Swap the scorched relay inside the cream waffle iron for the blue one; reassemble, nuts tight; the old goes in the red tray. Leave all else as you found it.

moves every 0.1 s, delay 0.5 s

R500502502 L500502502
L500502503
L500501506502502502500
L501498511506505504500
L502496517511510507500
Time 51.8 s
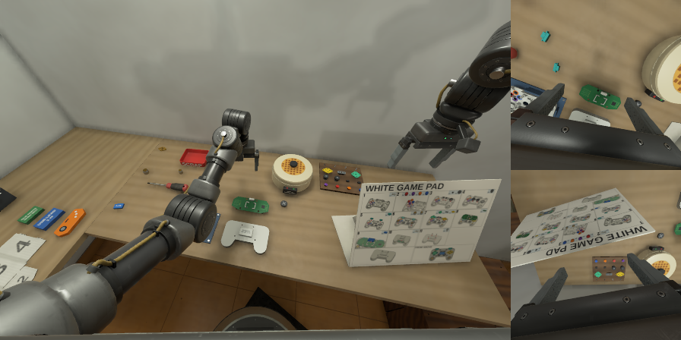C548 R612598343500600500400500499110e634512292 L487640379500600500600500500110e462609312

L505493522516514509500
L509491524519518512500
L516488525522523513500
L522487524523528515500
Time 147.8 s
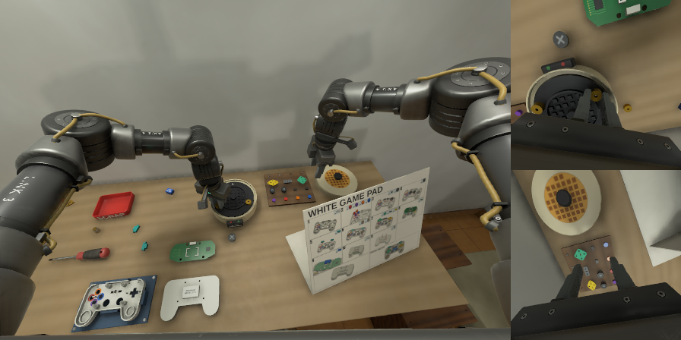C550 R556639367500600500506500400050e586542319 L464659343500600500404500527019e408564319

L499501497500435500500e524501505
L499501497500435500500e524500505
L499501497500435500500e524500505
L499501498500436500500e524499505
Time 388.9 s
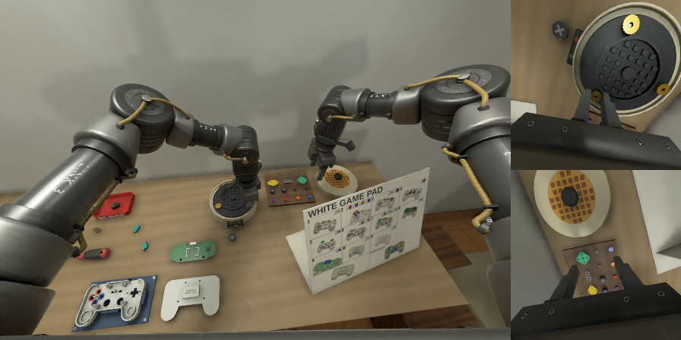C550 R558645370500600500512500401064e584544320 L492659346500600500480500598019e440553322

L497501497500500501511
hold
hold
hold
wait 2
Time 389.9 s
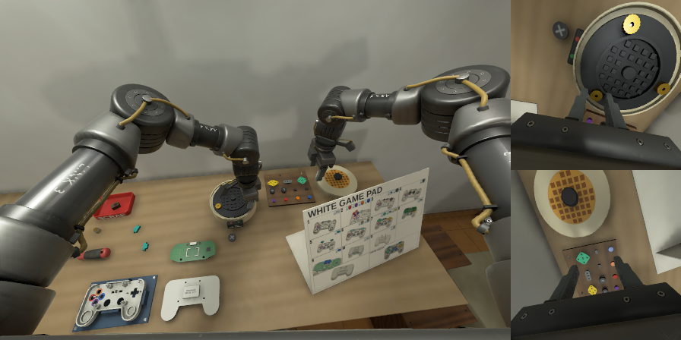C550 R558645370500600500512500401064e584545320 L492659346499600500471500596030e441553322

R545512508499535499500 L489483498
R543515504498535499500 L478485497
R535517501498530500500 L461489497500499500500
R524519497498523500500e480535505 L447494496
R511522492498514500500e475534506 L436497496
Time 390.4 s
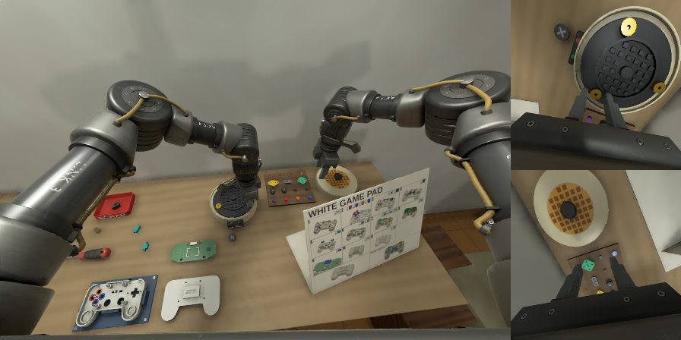C550 R565647372500600500494500400050e588547319 L492656346500600500471500596030e440551322

R502521488498507499500e473533506 L432499495
R496515485498502500500e476529505 L431498495500500500500
Re480522505 L432498495
R494506482 L433497495
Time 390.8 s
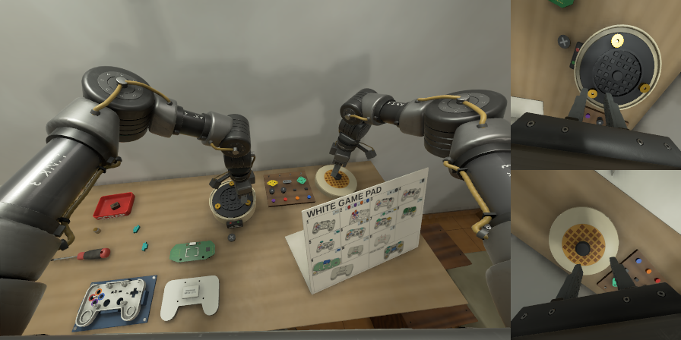C550 R582652378500600499449499414050e589555318 L485650346499600500470500595030e431546322

R494505481497499500500 L433497495e464503488
L432497495
L433499495500500500500e467508485
L439499496e475507487
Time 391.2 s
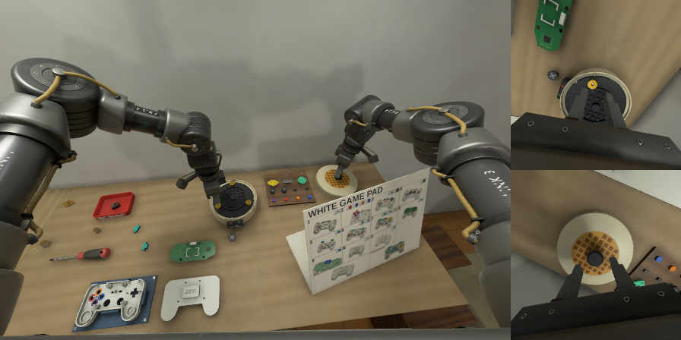C550 R589657380500600499437499423050e588560319 L461648344500600500470500595030e409542319

L447500496e485504491
R495505483 L461499497
L474498498
L487499499
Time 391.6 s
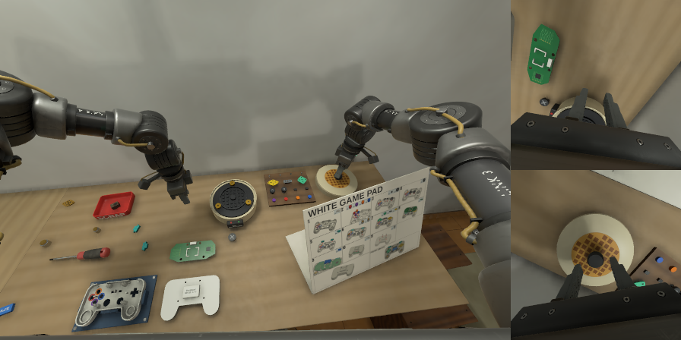C550 R589658380500600498436499423050e588560319 L434646343500600500470500595030e386541311

hold
L498501499
hold
hold
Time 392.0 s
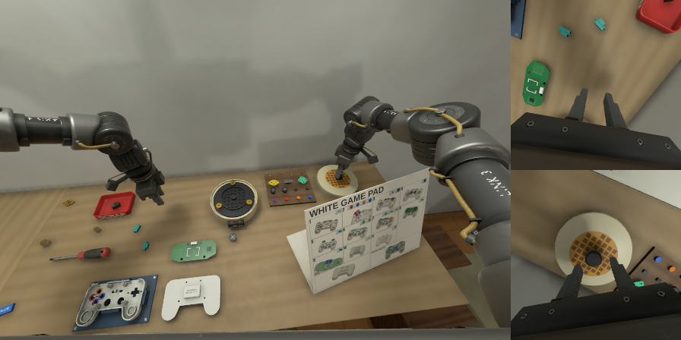C550 R589657380500600498437499423050e589560319 L415645342501600500470500595030e372543302

hold
hold
L497501498
hold
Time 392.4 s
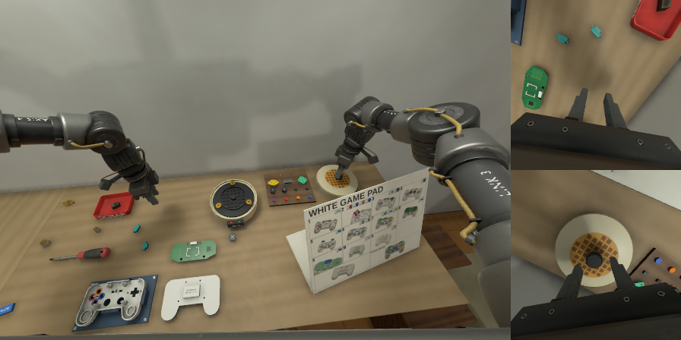C550 R589658380500600498437498422050e588561319 L411645342500600500470500595030e369542300

hold
hold
hold
R496511485499500500500
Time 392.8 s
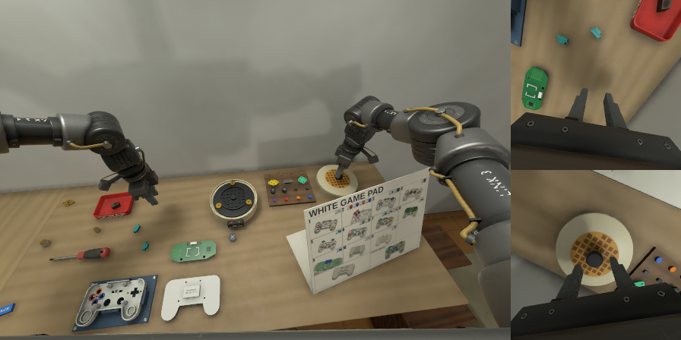C550 R589658380500600498437499423050e588560319 L411645342500600500470500595030e370543300

R497518485499501500500
R497522485499501500500
R498519486500502500500e478530502
R500513486e482525501
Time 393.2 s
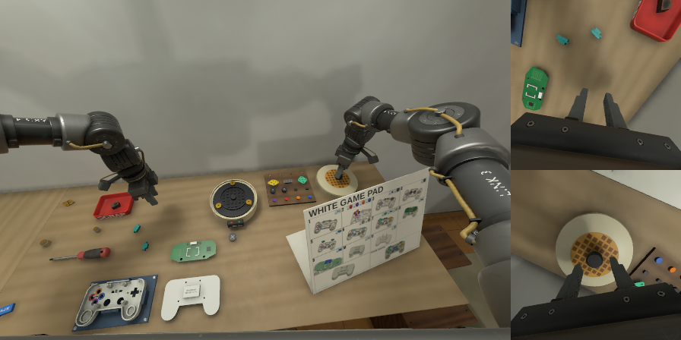C550 R589658380500600498437498422050e588560319 L410645342500600500470500595030e369543300

R501507486500502499460e483521501
R499504485499500500460e482519503
R498502485499500500460
R497502485499500500460
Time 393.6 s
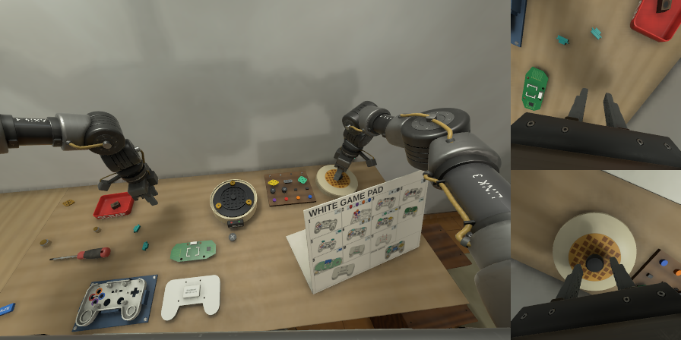C550 R589663380500600498436498423050e586564320 L410645342500600500470500595030e369543300

R498502485499500500490
R498502485499500500490
R498502486499501500490
hold
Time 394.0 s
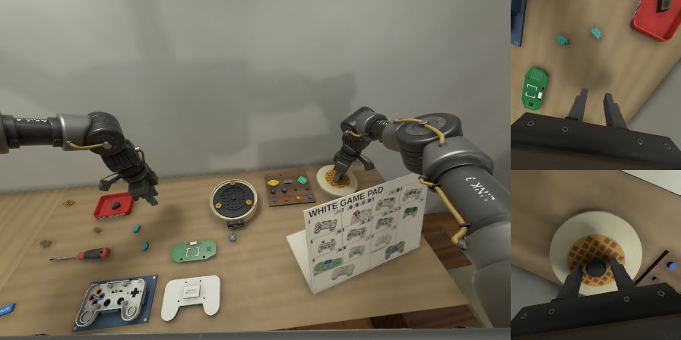C550 R590666380500600499436499423043e586566319 L410645342500600500470500595030e369543300

hold
R498502485499500499500
hold
hold
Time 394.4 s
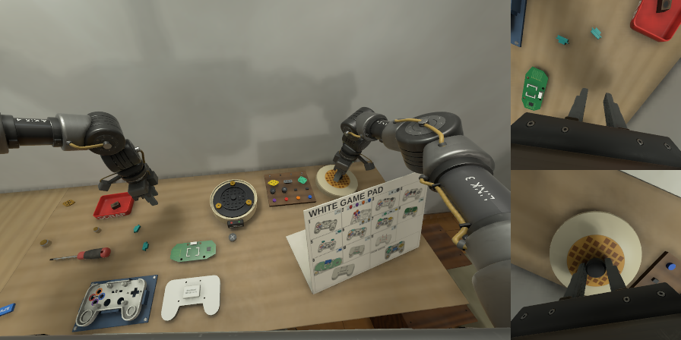C550 R590666380500600499436499423033e586566319 L410645342500600500470500595030e369543300

hold
R500502484
R500501484
R499496484
